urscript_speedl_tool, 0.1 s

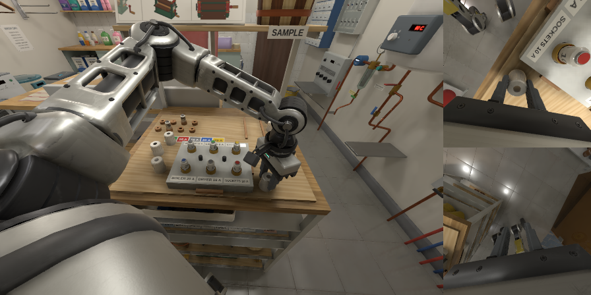R 441 254 36, 0 100 0, 62 0 -78, 32. L 133 353 261, 0 100 0, -33 0 94, 35. Base. Head 38 41. Camera 399, 0 66 75, 100 0 0

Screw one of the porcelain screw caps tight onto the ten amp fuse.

speedl(in_tool([0.000, 0.000, 0.000, 0.00, 0.00, 0.00]), a=5) # right
rq_move(181) # right
speedl(in_tool([0.000, -0.001, -0.070, 0.00, 0.00, -0.79]), a=5) # left
rq_move(185) # left
set_base([0.000, 0.000, 0.00])
set_head([0.00, 0.00])
